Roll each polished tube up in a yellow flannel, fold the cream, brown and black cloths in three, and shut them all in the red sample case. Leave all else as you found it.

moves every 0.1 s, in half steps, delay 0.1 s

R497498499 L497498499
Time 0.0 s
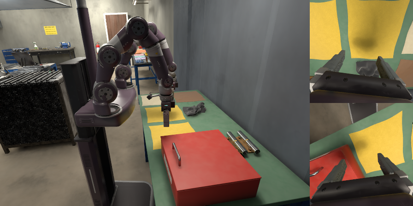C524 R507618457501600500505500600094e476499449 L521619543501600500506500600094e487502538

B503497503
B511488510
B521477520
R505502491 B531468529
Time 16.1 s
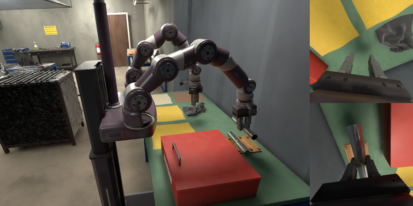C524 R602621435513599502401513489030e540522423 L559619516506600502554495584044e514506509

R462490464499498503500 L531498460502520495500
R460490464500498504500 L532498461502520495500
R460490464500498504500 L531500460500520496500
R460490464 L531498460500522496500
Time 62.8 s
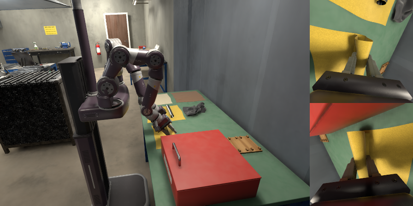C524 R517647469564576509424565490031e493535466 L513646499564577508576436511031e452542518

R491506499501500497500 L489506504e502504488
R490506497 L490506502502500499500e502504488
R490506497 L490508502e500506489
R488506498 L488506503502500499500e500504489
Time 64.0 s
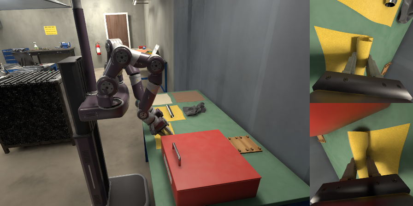C524 R513651468564576509425565490031e493541466 L509651498564576508576435511031e453543514

R509498501500500504500 L507500506501500504500
R512498502500500504500 L511500506501500504500
R513498501500502504500 L511500506501500504500
R513498501 L511498506
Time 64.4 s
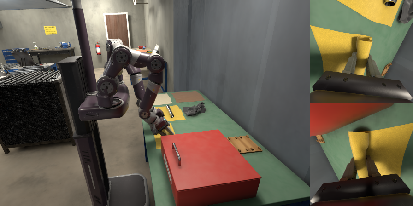C524 R514651469563577509423563490031e494539466 L510651498563578507577437511031e454543514

R512498502499500503500 L511498506501500504500
R512498502500500504500 L511500506
R512498502498500505500 L511500506501500504500
R513498501499500507500 L510500504500500506500
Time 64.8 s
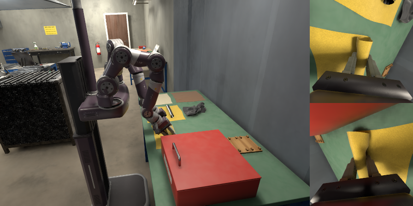C524 R517651469561579509422561490031e494538466 L513651499561579507578439511031e457543515

R512500502499502509500 L510500504501500508500
R512500502497502510500 L511500506499500509500
R512498502497500510500 L511500506499500509500
R512498504497500510500 L511500506499500509500
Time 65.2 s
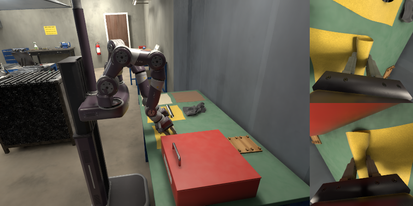C524 R520652469556582508419557489031e495536466 L516651499556583507582444511031e460542515

R512500502497500510500 L510502504501500508500
R513500501500500511500 L512502504501500508500
R513500501500500511500 L512500504499500509500
R514500503497502510500 L511500506499500509500
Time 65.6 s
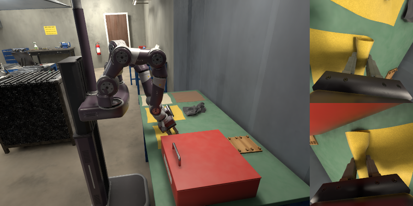C524 R522652469551586507415551488032e495533466 L519652499551586506585449512031e464541515

R510500504497502510500 L509502507499500509500
L506500504
R503498501
hold
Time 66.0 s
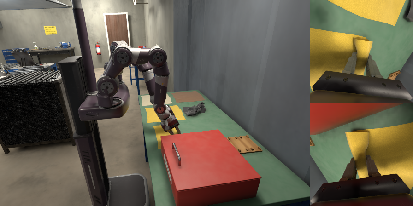C524 R525652470546589506412546488032e496532467 L521652500545589505588454512031e468540515

hold
hold
R498500501499500507500 L497500503500500506500
R498502501499500513500 L497502503499500513500
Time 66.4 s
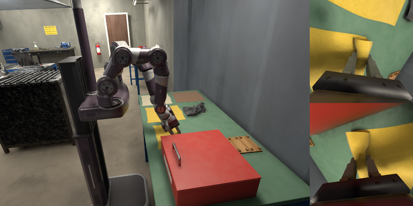C524 R525652470545589506412546488032e496532466 L521652500546589506588454512031e468540515

R501502502498502516500 L499502503498500516500
R500502500498502516500 L499502503498500516500
R498500501498500516500 L497502503500500515500
R498500501498500516500 L496502501500500515500
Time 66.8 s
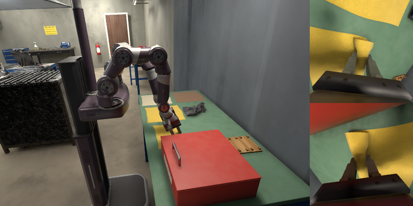C524 R525653470536593505408537487032e497531466 L521653500536593504592464513031e474537514

R498502501498502516500 L496502501498500516500
R498502501497502514500 L496502501498502516500
hold
R498500501500500504500
